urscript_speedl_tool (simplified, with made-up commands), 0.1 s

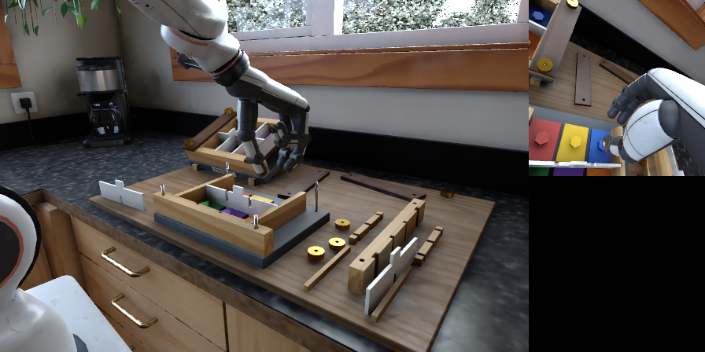R 12 204 657, 4 100 1, 86 -4 51, 32, tips 21 40 177, 33 93 178, 9 93 178, -14 57 94, -31 55 85. Base. Camera 334, -1 33 94, 100 3 0

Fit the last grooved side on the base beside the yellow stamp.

speedl(in_tool([-0.062, 0.023, 0.000, 0.00, 0.02, -0.52]), a=5)
rq_move(194)
set_thumb([0.000, 0.000, 0.000])
set_index([0.000, 0.000, 0.000])
set_middle([0.000, 0.000, 0.000])
set_ring([0.000, 0.000, 0.000])
set_little([0.000, 0.000, 0.000])
set_base([0.000, 0.000, 0.00])
